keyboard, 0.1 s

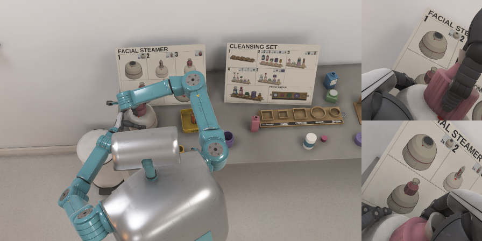R -265 1462 1050, 0 100 0, 33 0 94, 56, tips 14 10 124, 21 82 125, 4 81 126. L -276 1523 1043, 84 34 42, 44 1 -90, 96, tips 16 21 118, 22 -116 118, 5 -118 120. Base. Camera 1604, -4 83 55, 100 5 0

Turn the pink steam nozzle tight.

R> r7 z4 thumb 0 -2 0 index 0 1 0 middle 0 2 0 L> thumb 3 2 -1 index 0 -2 -1 middle 0 -2 -1
